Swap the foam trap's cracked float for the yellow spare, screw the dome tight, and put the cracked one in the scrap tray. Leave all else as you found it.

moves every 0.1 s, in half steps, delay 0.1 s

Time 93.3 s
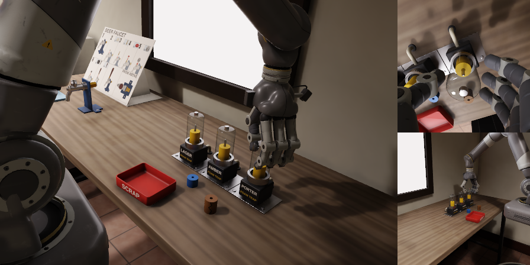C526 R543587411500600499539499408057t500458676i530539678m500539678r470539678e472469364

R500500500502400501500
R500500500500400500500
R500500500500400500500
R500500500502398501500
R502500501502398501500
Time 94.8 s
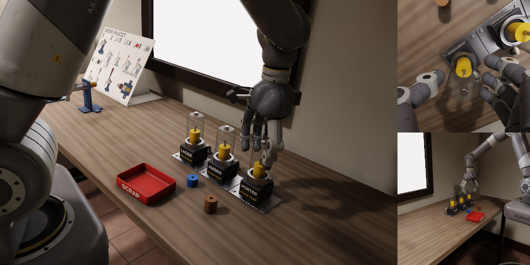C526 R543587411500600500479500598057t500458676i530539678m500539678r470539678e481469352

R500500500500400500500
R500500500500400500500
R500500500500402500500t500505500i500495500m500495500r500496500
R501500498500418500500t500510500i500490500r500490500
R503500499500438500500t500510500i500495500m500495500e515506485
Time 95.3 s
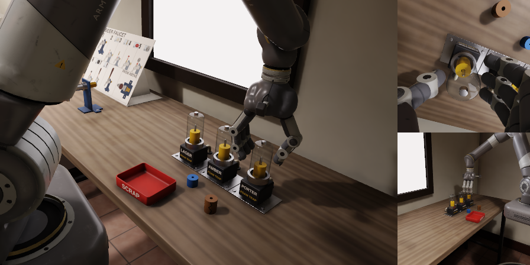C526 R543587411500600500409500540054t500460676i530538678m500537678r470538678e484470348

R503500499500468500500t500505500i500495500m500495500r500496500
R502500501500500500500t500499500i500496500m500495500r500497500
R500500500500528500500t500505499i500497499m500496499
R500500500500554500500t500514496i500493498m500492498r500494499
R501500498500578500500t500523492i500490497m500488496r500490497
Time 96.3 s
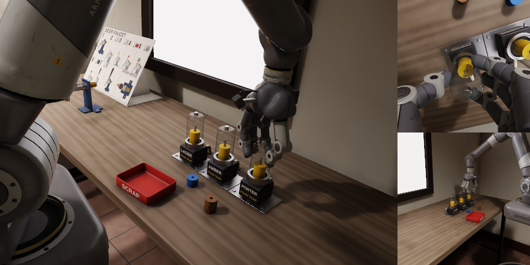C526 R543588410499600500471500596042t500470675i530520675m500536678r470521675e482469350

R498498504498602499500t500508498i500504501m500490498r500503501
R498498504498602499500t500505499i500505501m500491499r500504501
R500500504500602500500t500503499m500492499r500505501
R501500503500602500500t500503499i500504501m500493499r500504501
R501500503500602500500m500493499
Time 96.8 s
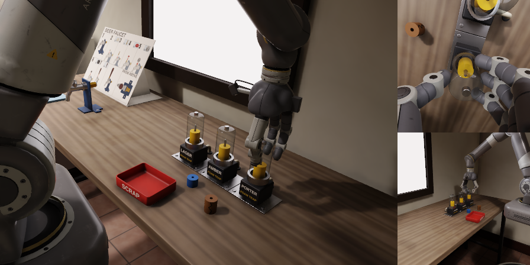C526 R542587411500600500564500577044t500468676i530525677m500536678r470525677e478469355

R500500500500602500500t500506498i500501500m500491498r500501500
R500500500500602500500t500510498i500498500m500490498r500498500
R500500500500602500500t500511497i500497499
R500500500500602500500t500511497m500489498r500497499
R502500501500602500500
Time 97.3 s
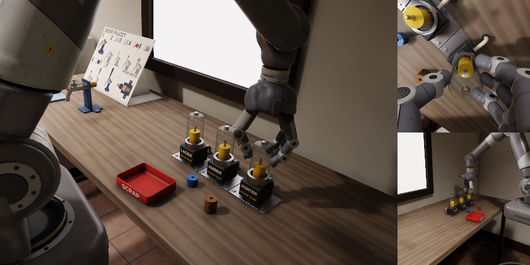C526 R542588411500600500600500499043t500469676i530526677m500535678r470525677e475468358

R502500501500602500500t500509498m500491498r500499500
R501500498499602502500t500508498r500501500
R501500498499602502500i500501500m500490498
R501500498500602500500t500507498e495500509
R501500498500602500500i500501501r500501501
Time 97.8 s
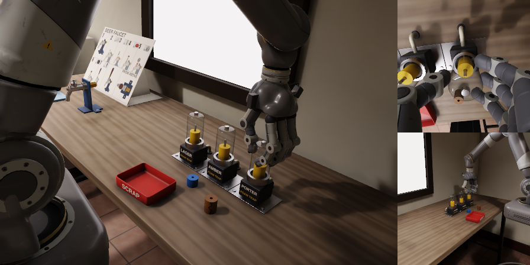C526 R542588412500600500546500411043t500469676i530525676m500535678r470525677e473468363

R501500498500602500500
R501500498499602502500t500509498m500491498
R499500497499598502500i500499500r500499500
R499500497500584500500t500508498
R498500499500562500500t500506499m500494499
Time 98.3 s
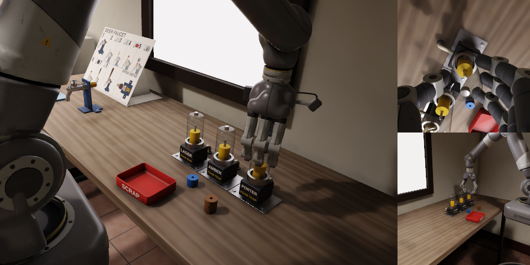C526 R543588412500600500454500411043t500468676i530525677m500535678r470525677e471469366

R498500499500530500500t500502500i500501500m500498500r500501500
Rt500499500m500501500
Rt500498500i500503500m500502500r500503500
Rt500497500i500504500m500504500r500504500
Rt500496500i500506500m500505500r500506500
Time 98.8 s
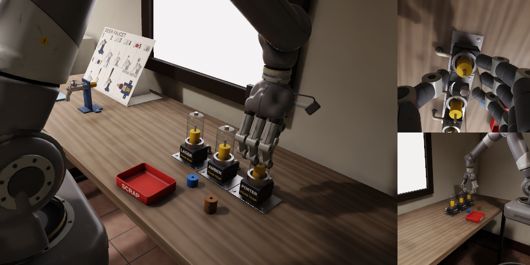C526 R543588412500600500437500422047t500466676i530527677m500536679r470527677e470469367

Rt500491500i500511501m500506500r500512501
Rt500493500i500510501m500502500
Rt500495500
Ri500504500
R500500500500492500500
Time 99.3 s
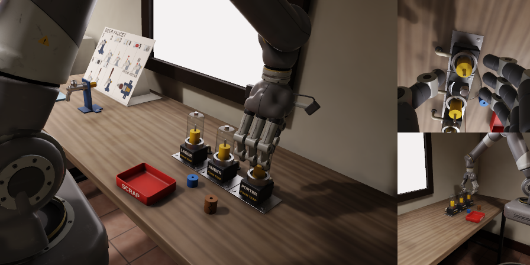C526 R543588412500600500437500422059t500458676i530538678m500541679r470538678e470469367

R498500499500468500500
R499498497500442500500m500499500
R500498496500420500500
R499500497500404500500
R498500499500398500500
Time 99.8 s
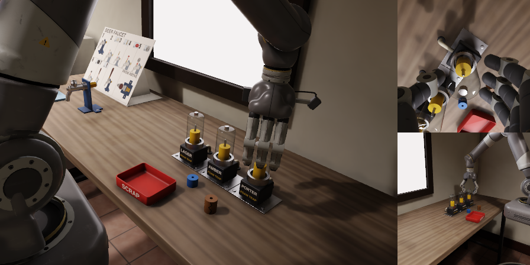C526 R543588411500600500483500401058t500458676i530539678m500540679r470539678e471469366

R500500500500398500500
R500500500500400500500
R500500500500398500500
R500500500500398500500
R503500499500398500500
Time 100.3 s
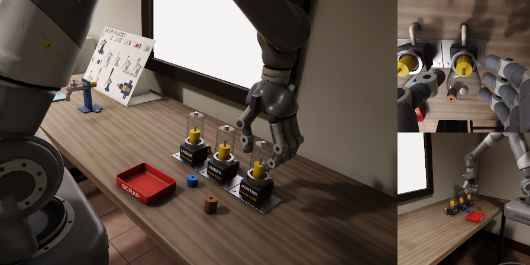C526 R543588411500600500566500425058t500458676i530539678m500540679r470539678e473468362

R500500500500400500500
R500500500500400500500
R500500500502398501500
R500500500500398500500e515502481
R500500500500398500500
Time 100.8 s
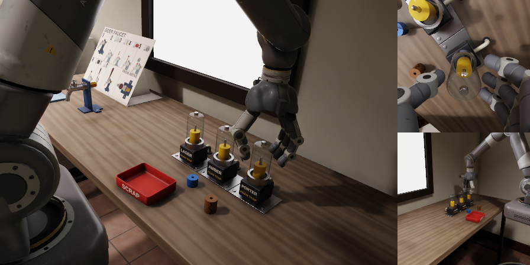C526 R543588411500600500597500523058t500458676i530539678m500540679r470539678e476468358

R500500500500398500500
R500500500500398500500
R500500500500400500500
R500498500500400500500
R500498500500398500500
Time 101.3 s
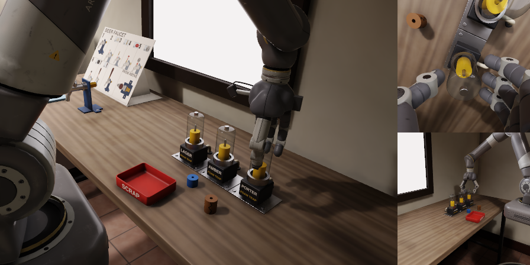C526 R543588411500600500535500594058t500458676i530539678m500540679r470539678e479469354

R500500500500398500500
R500500500500398500500
R500500500500398500500
R498500499500398500500
R498500499500400500500
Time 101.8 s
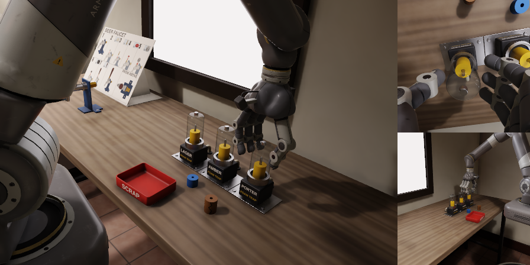C526 R543587411500600500441500580058t500458676i530539678m500540679r470539678e482469350

R500500500500406500500t500506500i500494500m500494500r500494500
R503500499500420500500t500511500i500490500
R505500498500440500500t500505500i500495500m500494500
R504500497500472500500t500506500i500495500m500494500r500494500
R500500500500502500500t500502499i500499500m500498499r500499499
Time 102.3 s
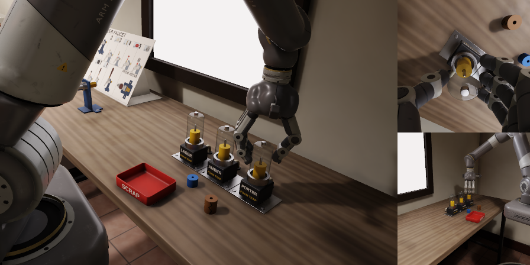C526 R543588411500600500402500520047t500465676i530532678m500535679r470533678e485471347

R500500500500532500500t500511497i500495499m500493498r500495499
R501500498500556500500t500519494i500491498m500489497r500492498
R498500499500580500500t500522492i500489497m500486496r500490497
R498500499500596500500t500519494i500493498
R496498500500602500500i500495499m500483497r500494499
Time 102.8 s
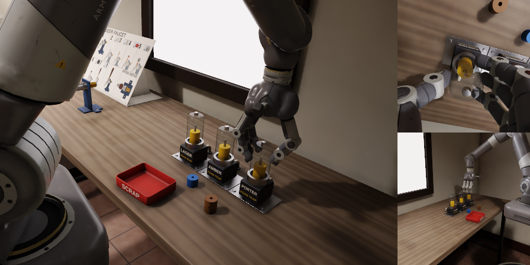C526 R543588411500600500423500564042t500470675i530523676m500536678r470524676e484470348

R496498503500602500500t500514496i500499500m500485497r500499500
R496498503498602499500t500512497i500501501m500486498r500500501
R496498503498602499500t500510498i500503501m500488498r500502501
R498500504500602500500t500507498i500504501m500489498r500504501
R498500504500602500500t500505499i500504501m500490498r500504501
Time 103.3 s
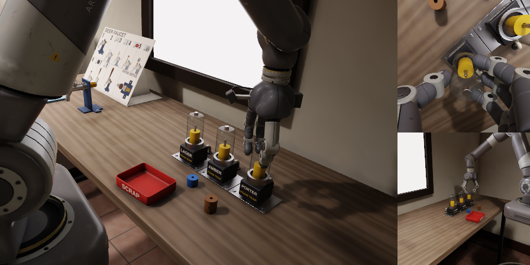C526 R542588410500600500511500599043t500470675i530522676m500536679r470522676e480469353

R499500502500602500500t500504499i500504501m500491499r500504501e492500510
R501500503500602500500m500490498r500503501
R499500502500602500500
R499500502500602500500t500507498m500490498
R500500500500602500500t500508498i500499500m500490498r500499500
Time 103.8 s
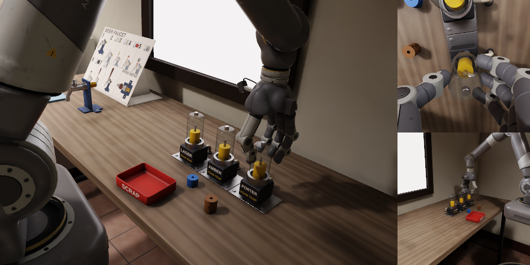C526 R542588411500600500589500546043t500468676i530526677m500535679r470527677e477468356

R500500500500602500500
R502500501499602502500t500509498m500489498
R502500501499602502500t500508498
R500500500500602500500
R501500498500602500500
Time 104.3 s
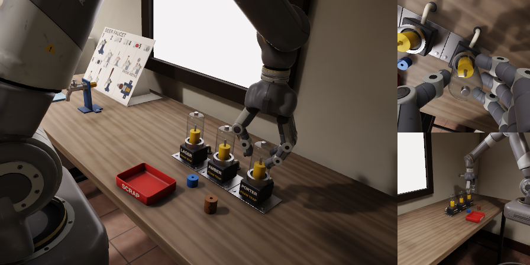C526 R542588412499600500592501460043t500468676i530526677m500535679r470526677e475469360

R501500498500602500500t500507498m500491498
R501500498500602500500r500501500
R501500498500602500500i500501500
R501500498499602502500
R501500498499602502500i500501500m500491498
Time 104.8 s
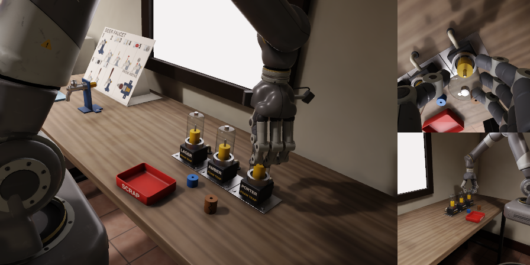C526 R543588412500600500508500400043t500468676i530526677m500534678r470526677e472469364

R499500497500596500500t500509498i500499500m500490498r500499500
R499500497500582500500t500510498e494498506
R498500499500560500500t500506499m500493499
R498500499498528499500t500502500i500501500m500499500r500501500
Rt500499500i500502500m500501500r500502500
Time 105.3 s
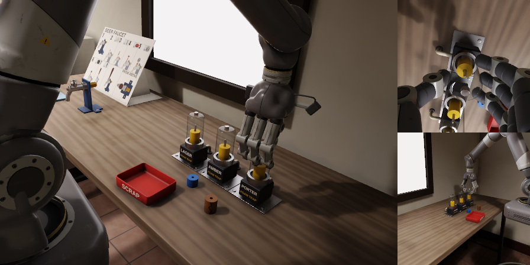C526 R543588412500600500438500421043t500468676i530525677m500534679r470526677e470469367

Rt500498500i500504500m500503500r500504500
Rt500496500i500505500m500504500r500505500
Rt500495499i500508500m500505499r500508500
Rt500492500i500510501m500505500r500510501
Rm500501500
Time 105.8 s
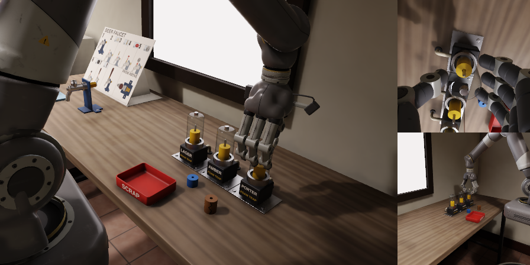C526 R543588412500600500438500421053t500463676i530532677m500539678r470532677e470469367

Rt500496500i500506501
R500500500502492501500
R500500500502470501500
R499500497500444500500r500501500
R499500497500420500500
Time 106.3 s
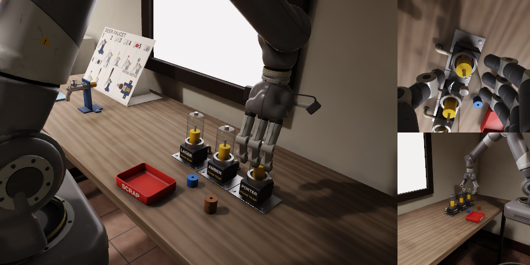C526 R543588411500600500452500412058t500458676i530539678m500540679r470538678e470469367

R499500497500406500500
R500500500500402500500
R500500500500402500500
R500500500500402500500
R500500500500400500500
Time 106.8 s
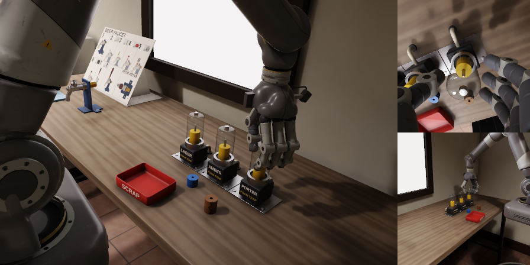C526 R543588411500600500540500408058t500458676i530539678m500539679r470539678e473468363

R500500500500400500500
R500500500500402500500
R500500500500402500500
R500500500500400500500
R500500500500400500500
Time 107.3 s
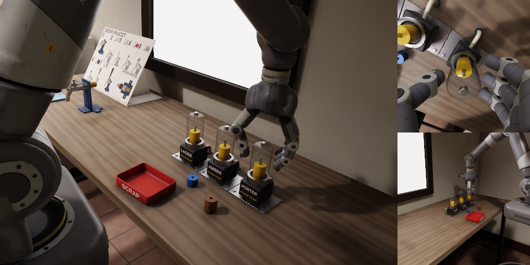C526 R543588411500600500598500480058t500458676i530539678m500539679r470539678e475468360

R500500500500402500500
R500500500500402500500
R500500500500400500500
R500500500500400500500e515504481
R500500500499402502500
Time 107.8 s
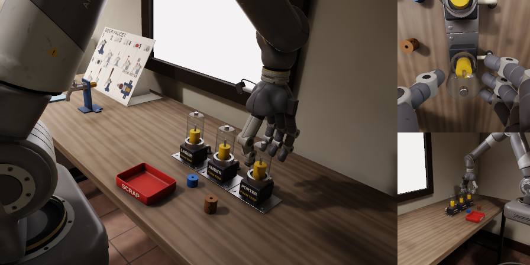C526 R543588412500600500572500569058t500458676i530539678m500539679r470539678e478469356

R501498498499402502500
R500498500500402500500
R500500500500402500500
R500500500500400500500
R500500500500400500500
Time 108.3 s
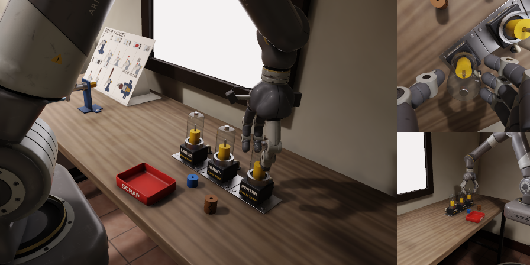C526 R543588411500600500485500599058t500458676i530539678m500539679r470539678e481469352

R498500499500402500500
R498500499500402500500
R500500500500400500500
R500500500500400500500
R500500500500406500500t500506500i500494500m500493500r500494500
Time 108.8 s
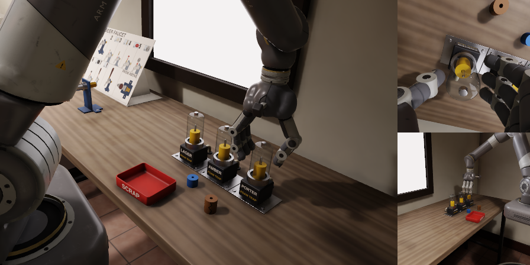C526 R542588411500600500410500544058t500458676i530539678m500539679r470539678e484470348

R503500499500422500500t500512500i500488500m500487500r500488500
R504500500500444500500t500512500i500488500m500487500r500488500
R503500499500472500500t500512500i500488500r500488500
R503500499500492500500t500502499i500500499m500496498r500500499
Rt500510497i500498499m500491497r500498499
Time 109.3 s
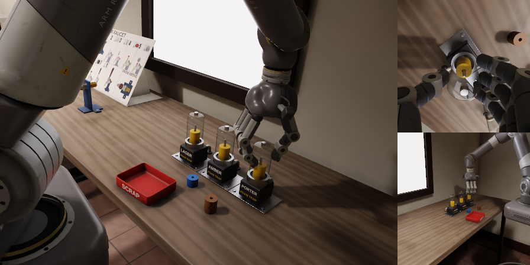C526 R543588411500600500400500492044t500466677i530526678m500534680r470526678e487471345

Rt500518493i500496497m500486495r500496497
R500500500500508500500t500522492i500492497m500483495r500492497
R500500500500532500500
R499498497500558500500t500521493i500494499m500480495r500494499
R499498497500580500500m500478495
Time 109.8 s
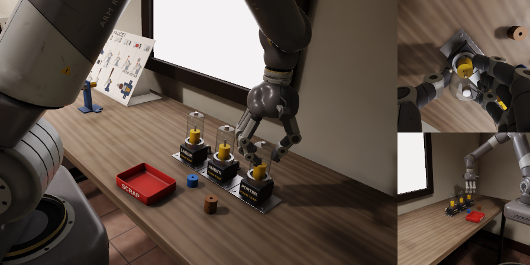C526 R544588411500600500400500508042t500470675i530520675m500535679r470520675e487471346

R499498497500594500500m500477495r500497500
R497498496500600500500t500521493i500497499m500476494r500497499
R496498498498600499500
R496498498498600499500
R496498498498600499500
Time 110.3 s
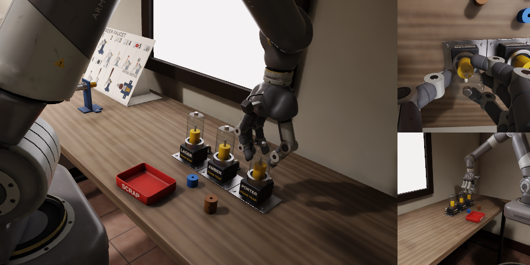C526 R543588410499600500445499584042t500470675i530518675m500536679r470518675e483470350

R496498500498600499500
R496498500498600499500
R496498500500600500500
R496498500500600500500e491496509
R496500503498600499500
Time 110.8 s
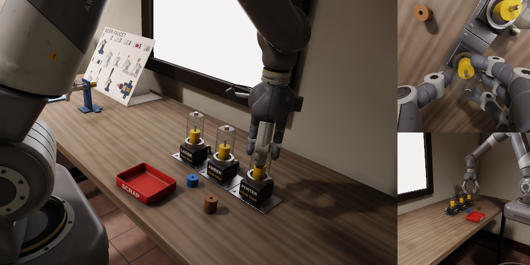C526 R542588410500600501538499592042t500470675i530518675m500536679r470518675e479469353

R496500503497600501500
R498498504499600502500
R499498502499600502500m500474494
R499500502500600500500
R499500502500594500500
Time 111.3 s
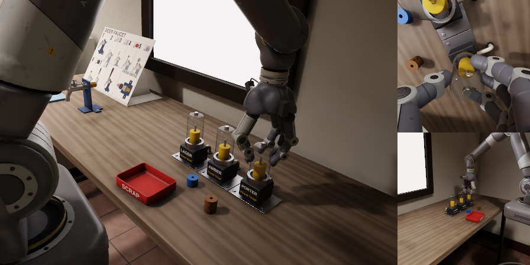C526 R542588411500600500598500521042t500470675i530518675m500536679r470518675e476468357

R499498502499578502500
R499498502499562502500
R500500500499546502500
R500500500502534501500
R500498500502530501500
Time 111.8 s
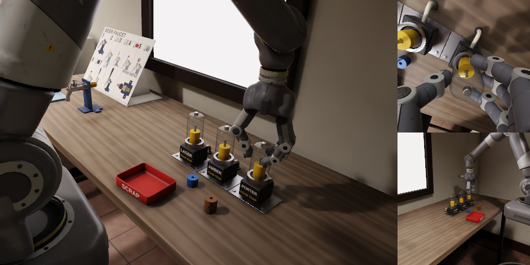C526 R542588412500600500592499461042t500471675i530518675m500536679r470518675e474468360

R500498500499526502500
R500500500499520502500
R501500498502514501500
R500500500500498500500t500520493i500499500m500473493r500495499
hold
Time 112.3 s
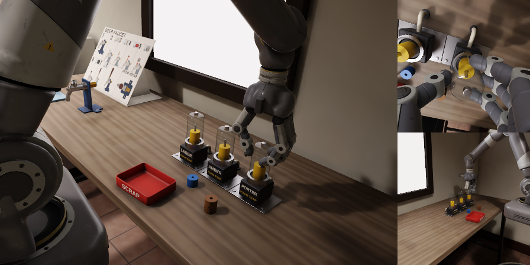C526 R542588412501600500585499447042t500471675i530517675m500536679r470519675e474468361

hold
hold
hold
R499500497501510503500
R500500496503520504500
R499500497502524501500
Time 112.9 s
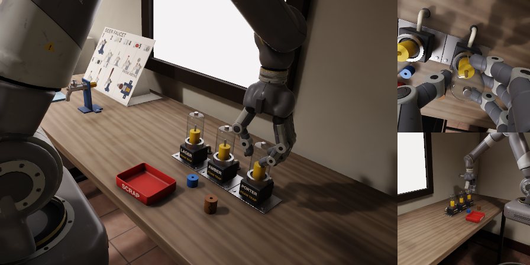C526 R542588412500600500584500446042t500471675i530516675m500536679r470519675e474468361

R499500497500522500500
R499500497499518502500
R499500497501514503500
R499500497502512501500
R499500497500510500500t500519494i500502501
